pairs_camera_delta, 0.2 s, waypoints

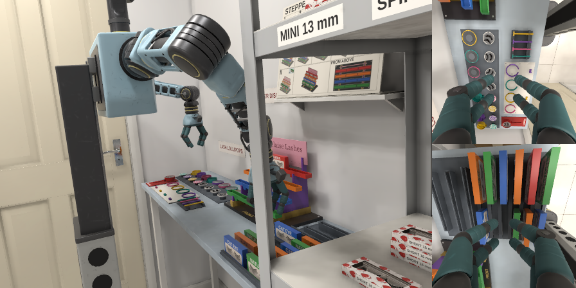R 145 176 912, 18 97 18, -89 24 -38, 17, tips 19 -17 131, 19 16 131, -19 17 131, -19 -17 131. L -92 -2 1513, 10 98 15, -91 15 -40, 32, tips 19 24 131, 19 -24 132, -19 -25 132, -19 24 131. Base. Camera 451, -9 -99 -14

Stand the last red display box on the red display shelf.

R: position x=-7 y=+27 z=-58 rotation rx=-1.4 ry=-0.3 rz=+2.7 grip=-2 thumb thumb_x=+0 thumb_y=+0 thumb_z=+0 index index_x=+0 index_y=-1 index_z=+0 middle middle_x=+0 middle_y=-1 middle_z=+0 ring ring_x=+0 ring_y=+1 ring_z=+0 | L: position x=+0 y=+0 z=+0 grip=-1 thumb thumb_x=+0 thumb_y=+0 thumb_z=+0 index index_x=+0 index_y=+0 index_z=+0 middle middle_x=+0 middle_y=+0 middle_z=+0 ring ring_x=+0 ring_y=+0 ring_z=+0 | base forward=+0 left=+0 turn_left=+0.0
